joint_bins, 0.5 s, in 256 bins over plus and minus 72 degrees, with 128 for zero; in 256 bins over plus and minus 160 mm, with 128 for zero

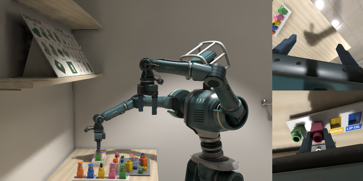R joints 91 69 -116 66 -80 68 20, 452 -561 938, -1 -1 -100, -43 -90 1, 30. L joints 131 23 -112 75 127 -97 47, 488 130 1289, 0 0 -100, 0 100 0, 110. Torso joints 487. Base. Camera 1217 1366 1485, -48 -88 -7, -88 48 0

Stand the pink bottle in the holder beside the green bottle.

125 127 128 126 129 125 127 59 128 128 128 128 128 128 128 255 128 128 128 128
